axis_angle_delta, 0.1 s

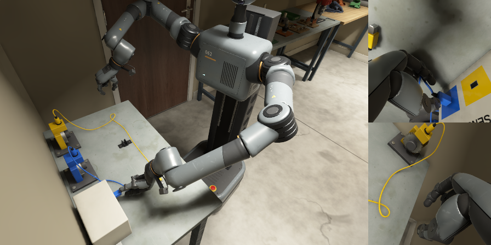R 451 -401 150, -12 -25 -96, 94 -33 -3, 19, tips 16 21 124, 26 71 125, 6 43 75, -13 40 67. L 695 25 48, 77 -56 -29, 40 7 92, 12, tips 17 -28 124, 26 -69 125, 6 -44 75, -13 -40 66. Base. Camera 880 418 769, -57 -45 -69, -66 75 5

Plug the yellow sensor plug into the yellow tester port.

right position: 0.0 0.0 0.0; gripper: 2.0; thumb: 0.0 0.0 0.0; index: 0.1 0.0 0.0; middle: 0.0 0.0 0.0; ring: 0.0 0.0 -0.1
left position: -0.2 0.3 0.1; gripper: 1.0; thumb: 0.0 0.1 0.1; index: 0.0 0.4 0.0; middle: 0.0 0.0 -0.1; ring: 0.0 0.0 0.0
base: 0.0 0.0 0.1
